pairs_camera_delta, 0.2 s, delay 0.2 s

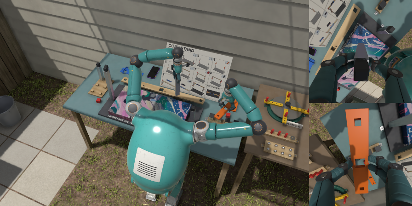R 482 31 1777, 8 63 78, -70 -52 49, 34, tips 0 -27 145, 12 24 146, -12 24 146. L 159 -164 1837, 6 65 76, 17 74 -65, 24, tips 0 22 145, 12 -19 146, -12 -19 146. Base. Camera 2346, -4 -66 -75

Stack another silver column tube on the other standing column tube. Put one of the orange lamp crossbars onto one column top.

R: position x=+0 y=-1 z=+0 rotation rx=+0.1 ry=+0.0 rz=+0.0 grip=-15 thumb thumb_x=+0 thumb_y=+27 thumb_z=-10 index index_x=+0 index_y=-21 index_z=-7 middle middle_x=+0 middle_y=-20 middle_z=-7 | L: position x=+43 y=+45 z=-49 rotation rx=+0.6 ry=+13.2 rz=+15.3 grip=-15 thumb thumb_x=+0 thumb_y=-26 thumb_z=-11 index index_x=+0 index_y=+19 index_z=-7 middle middle_x=+0 middle_y=+19 middle_z=-7 | base forward=+0 left=+0 turn_left=+0.0
